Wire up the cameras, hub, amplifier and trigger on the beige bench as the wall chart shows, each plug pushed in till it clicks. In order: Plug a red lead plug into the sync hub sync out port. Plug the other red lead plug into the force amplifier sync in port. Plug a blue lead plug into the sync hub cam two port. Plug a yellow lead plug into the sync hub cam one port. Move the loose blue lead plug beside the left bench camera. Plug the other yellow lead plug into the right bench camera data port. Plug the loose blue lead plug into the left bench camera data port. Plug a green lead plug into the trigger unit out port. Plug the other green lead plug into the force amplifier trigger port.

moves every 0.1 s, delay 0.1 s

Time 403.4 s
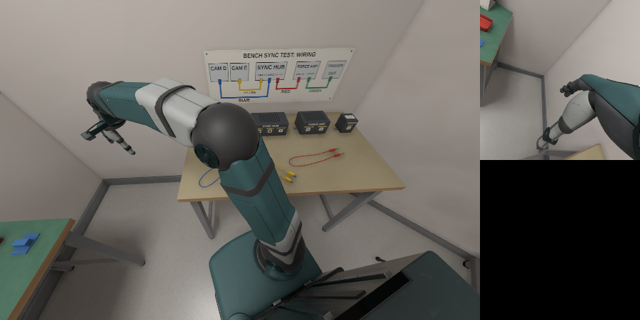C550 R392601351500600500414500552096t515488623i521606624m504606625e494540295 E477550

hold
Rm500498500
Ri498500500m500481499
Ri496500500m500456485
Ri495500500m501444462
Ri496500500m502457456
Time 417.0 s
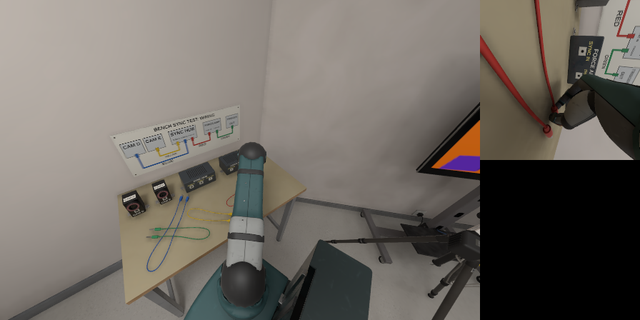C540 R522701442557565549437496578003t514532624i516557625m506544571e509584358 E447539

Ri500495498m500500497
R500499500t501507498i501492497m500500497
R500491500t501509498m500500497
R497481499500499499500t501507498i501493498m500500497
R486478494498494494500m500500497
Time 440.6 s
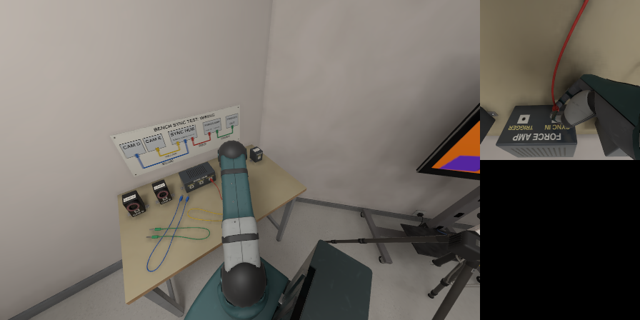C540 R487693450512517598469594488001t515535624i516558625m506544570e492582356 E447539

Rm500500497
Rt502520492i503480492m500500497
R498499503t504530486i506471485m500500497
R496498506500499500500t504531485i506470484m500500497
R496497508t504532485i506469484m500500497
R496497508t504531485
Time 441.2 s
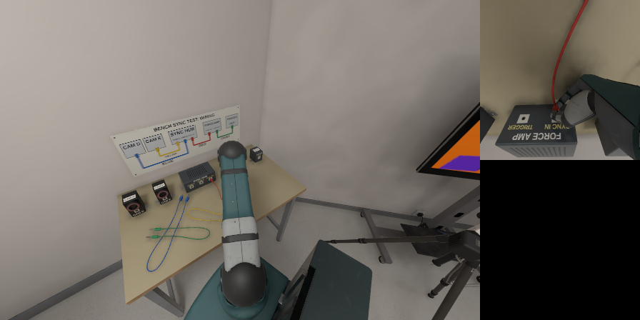C540 R487693451512517598469594487000t515536624i516558625m506544566e492582357 E447539

R496498507
R496498507m500501499
R497497507
R497496507
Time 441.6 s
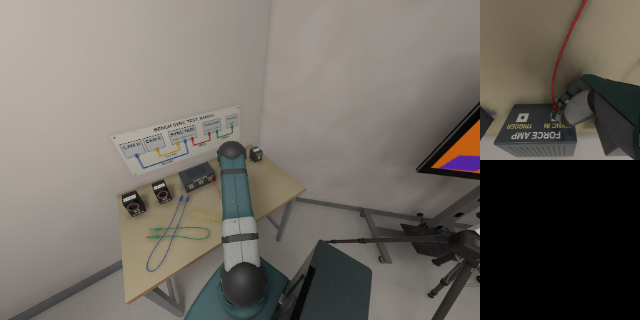C540 R486693452511518598469594487000t516536624i517558625m506544564e492582357 E447539

R498497508
R498498509
hold
R497499509
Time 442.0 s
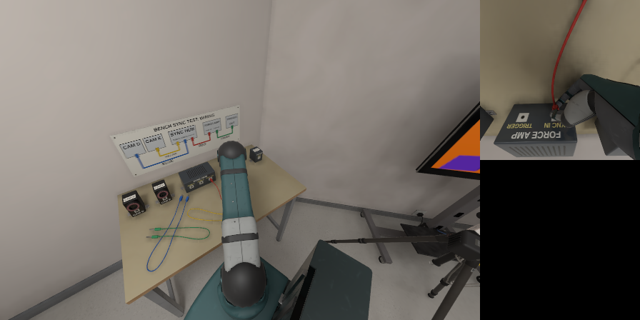C540 R486693452511518598470594486000t516537623i517559625m506545563e492582357 E447539

R497499507
hold
R498498505
hold
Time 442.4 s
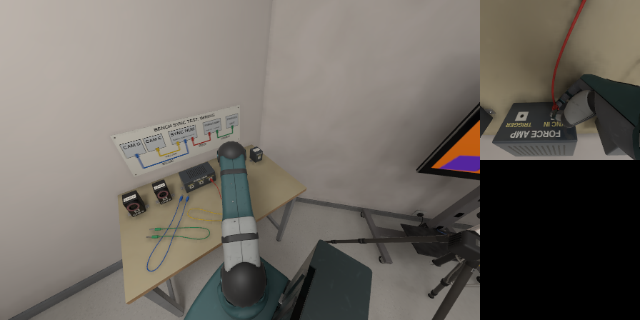C540 R486693453511517598469594487000t516537623i517559625m506545563e492583357 E447539

hold
R497498506501499500500
R495498508
R495498508
R496499507
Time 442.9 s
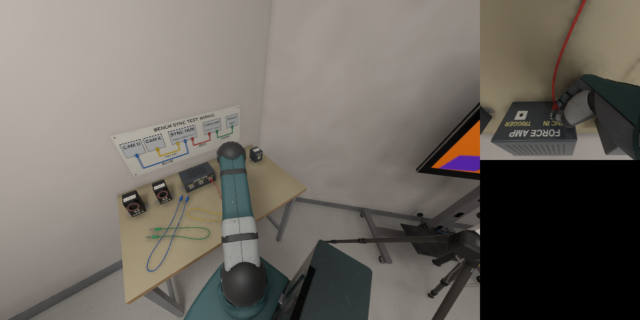C540 R485693454511517598470594487000t516537623i517559625m506545563e491583357 E447539

R496498506
hold
hold
R499499503
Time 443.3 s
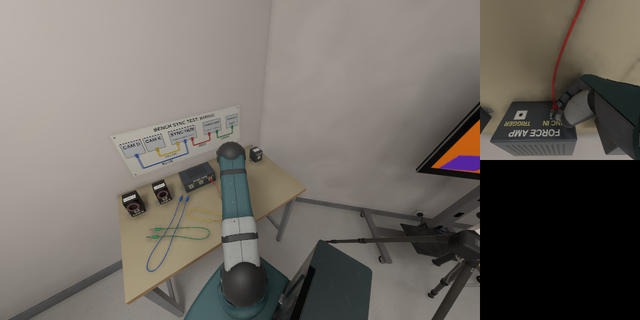C540 R484693454511517598470594487000t516537623i517559625m506545563e491583357 E447539

R501500500501500500500
R502501499
Ri505468483
R501500499
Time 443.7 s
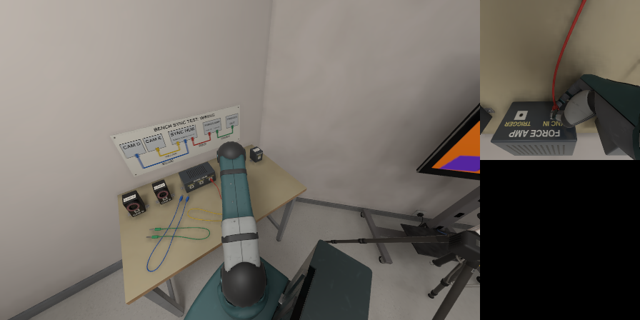C540 R485693453511517598470594487000t515537623i517558625m506545563e492583357 E447539

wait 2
Rt502516494i502483493
Rt501500500i500499500
Rt500498500i500502500
Rt501496500i501504500
Rt500496500i500504500
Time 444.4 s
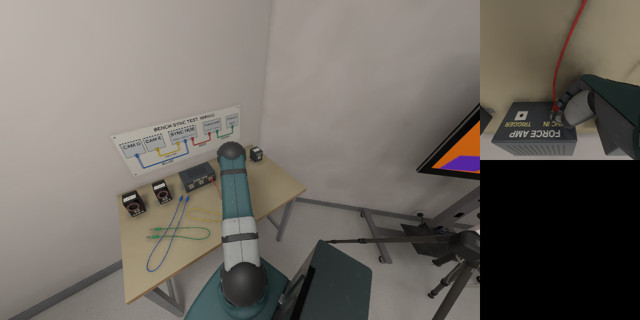C540 R485693453511517598470594487003t515534624i516561625m506545563e492583357 E447539

Ri500503500
Rt500497500i499501500m500499503
Ri499501500m500498504
Rm500498505
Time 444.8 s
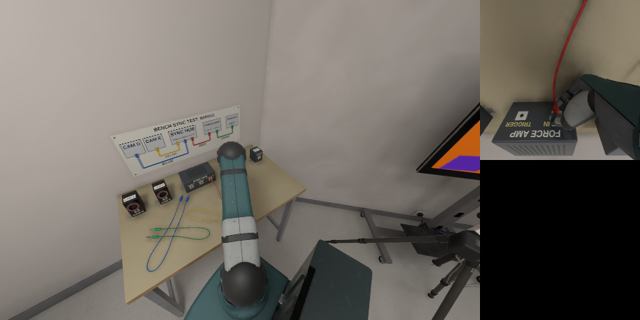C540 R485693453511517598470594487008t515530624i516564625m506544564e492583357 E447539

Rt500499501m500500506
Rm500500504
Rm500500503
Rm500500502
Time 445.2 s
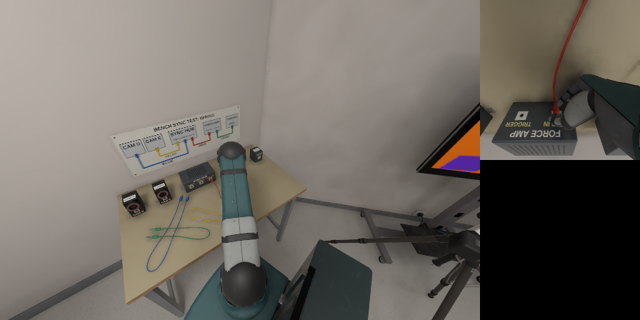C540 R485693453511517598470594487010t515529624i515565625m507543570e492583357 E447539

Rm500500502
Rm500500502
R500499494t501497500i500503500m500500502
R499498484m500501502
R497494476500500501500t500497500
R495489472500500502500
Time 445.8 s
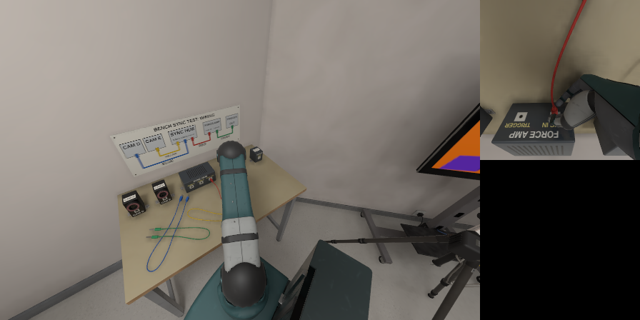C540 R485693450511517598470594487012t515527625i516567625m507543574e492581356 E447539

R490480471499502505500
R482468472498505509500
R476456473497507512500
R472450473496508514500
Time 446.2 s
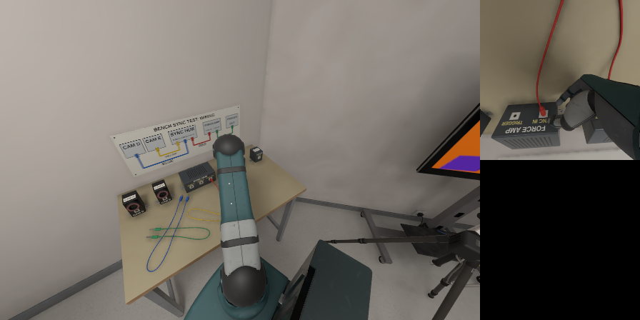C540 R482687440512518598465593487015t515526625i516568625m507544574e490570349 E447539

R470447472495509515500
R469447472495509516500
R469447472495509515500
R469447471494509515500
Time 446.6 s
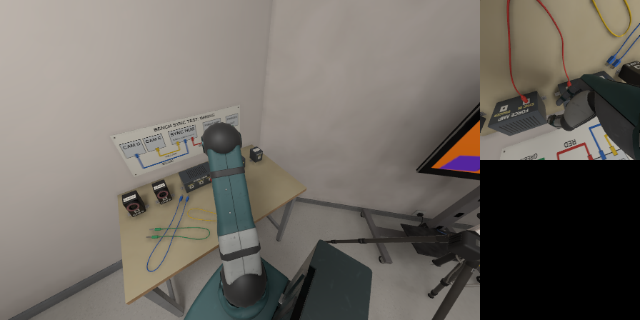C540 R470664426519528594443581488015t515526625i516568625m507544574e488553332 E447539

R468448470493509516500
R465451468493510516500
R463456466491511517500
R459461463490512518500
